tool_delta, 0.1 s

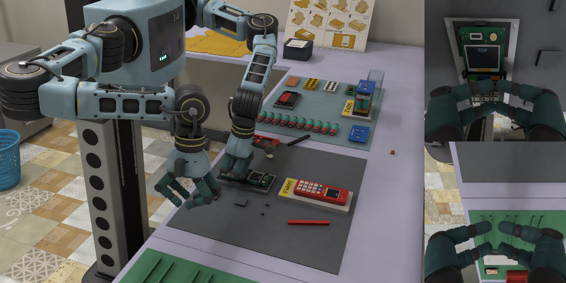R -49 565 760, -5 99 -11, 92 0 -39, 7, tips 19 -12 110, 19 12 109, -19 12 109, -19 -12 109. L 65 668 1040, -11 99 4, -39 0 -92, 3, tips 19 9 109, 19 -10 110, -19 -7 108, -19 7 108. Base. Camera 1492, 0 48 88, 100 0 0

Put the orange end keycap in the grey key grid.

R500500500500500500501t500499500i500500500m500499500r500500500 L501500503500500500497t500498499i500504498m500501499r500499499
